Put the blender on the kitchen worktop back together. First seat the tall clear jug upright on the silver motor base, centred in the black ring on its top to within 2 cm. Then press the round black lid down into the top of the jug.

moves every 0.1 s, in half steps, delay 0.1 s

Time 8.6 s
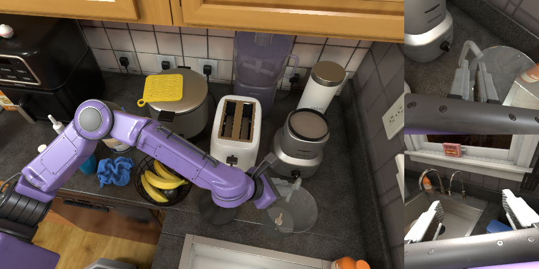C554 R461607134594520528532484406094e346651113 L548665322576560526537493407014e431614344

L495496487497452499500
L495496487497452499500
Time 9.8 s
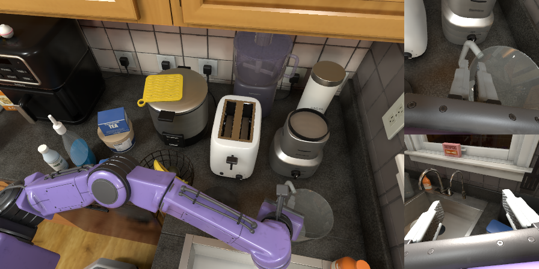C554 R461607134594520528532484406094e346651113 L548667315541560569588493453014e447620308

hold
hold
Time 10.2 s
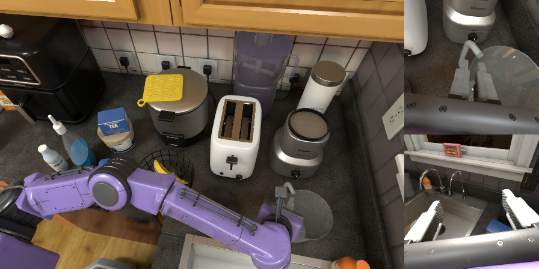C554 R461607134594520528532484406094e346651113 L547668315541560569588492454014e447621307

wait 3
L500504500501500502526
hold
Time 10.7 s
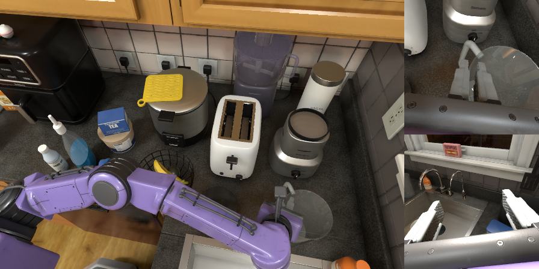C554 R461607134594520528532484406094e346651113 L547668315541560569588491454014e447621307

hold
hold
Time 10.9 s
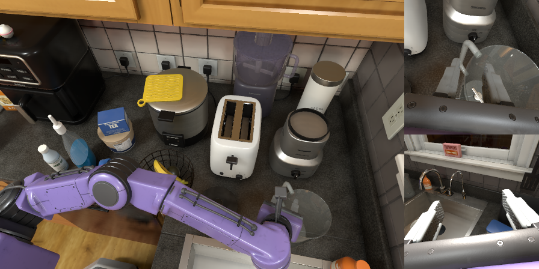C554 R461607134594520528532484406094e346651113 L547668315541560569588492454040e447621307

hold
L500498500
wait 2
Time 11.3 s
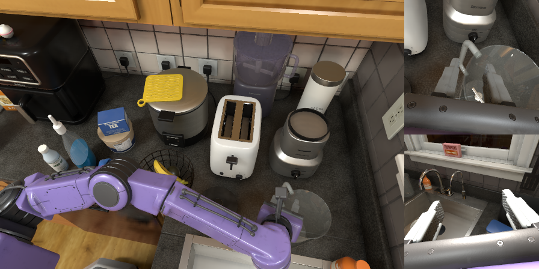C554 R461607134594520528532484406094e346651113 L547668315541560569589492454040e447622307

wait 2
R498498501
R498492501e500492500 L500492500e499490498
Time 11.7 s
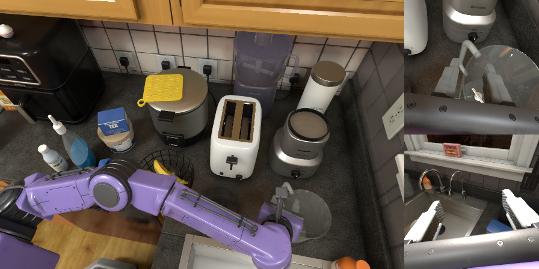C554 R461607134594520528532484406094e346651113 L547668315541560569589492454040e447622307

R500478500e500478500 L500478500e499476498
R500460500e500460500 L500460500e499458498
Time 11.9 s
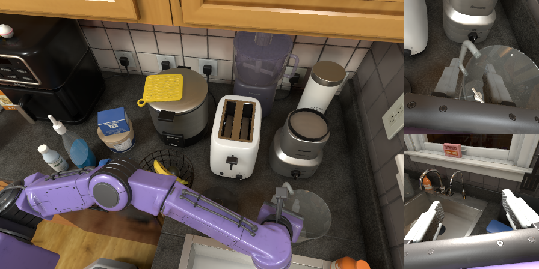C554 R461606134594520528532484406094e346651113 L547668315541560569589492454040e447622307

R500444500e502446499 L499444503e497444499
R498430501e504436500 L499430503e497438499
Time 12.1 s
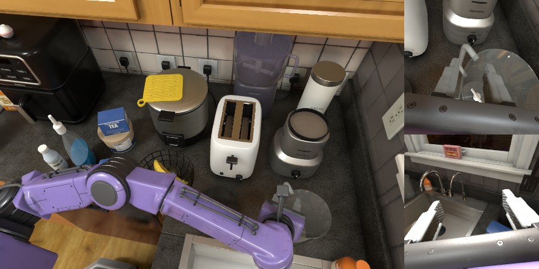C554 R461603134594520528532484406094e346648113 L548664315541560569589492454040e447619307

R498430501e504434500 L498430501e497438499
R498434501e502438499 L500434500e498442501
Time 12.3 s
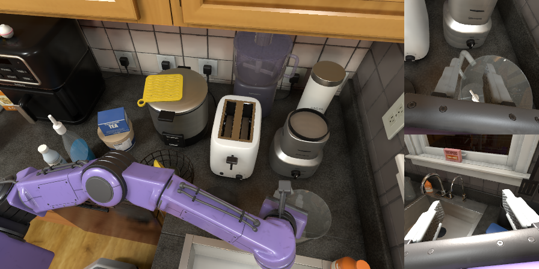C554 R461597134594520528532484406094e347643113 L547659315541560569589492454040e447614306

R500444500e500444500 L500442500e500444500
R500444500e500444500 L500444500e500444500
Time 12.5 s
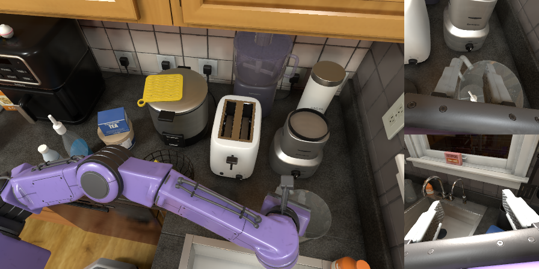C554 R461592134594520528532484406094e347638113 L547653315541560569589492454040e447609306

R500446500e500446500 L500446500e500444500
R501444502e500444500 L500444500e500442500
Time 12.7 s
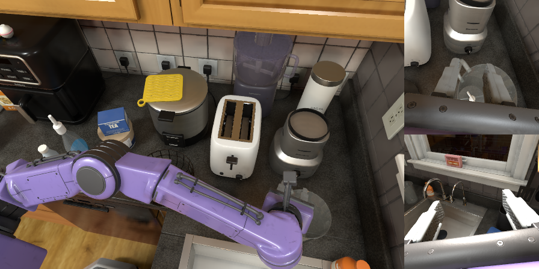C554 R461587134594520528532484406094e347633113 L547649315541560569589492454040e447604306

R501444502e498444501 L500446500e500442500
R500452500e496448500 L500454500e501444502
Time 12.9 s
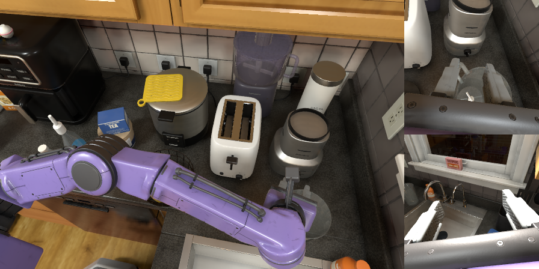C554 R461583134594520528532484406094e347629113 L547644315541560569589492454040e447600306

R500468500e496464500 L500468500e501460502
hold
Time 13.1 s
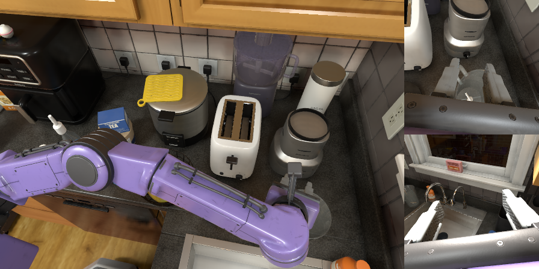C554 R461579134594520528532484406094e347624113 L547640315541560569589492454040e447595306

hold
hold
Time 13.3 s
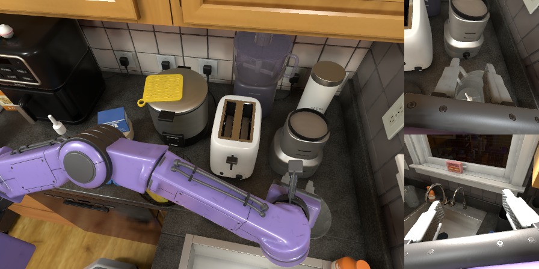C554 R461578134594520528532484406094e346622113 L547639315541560569589492454040e447592307

hold
L497504506502508499492
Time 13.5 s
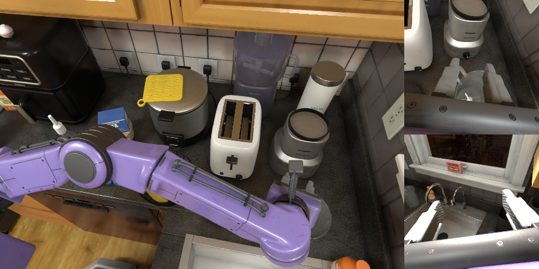C554 R461578134594520528532484406094e346622113 L547639315541560569589492454040e447592307

R498498501 L494510510504518498500
L489518517504530500500
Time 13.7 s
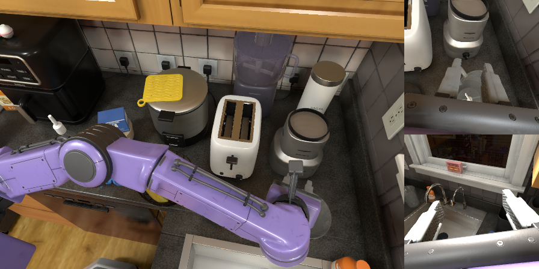C554 R461578134594520528532484406094e347622113 L547640315542559568588492452032e447592307

L486524521504538500500
L483528523504542500500
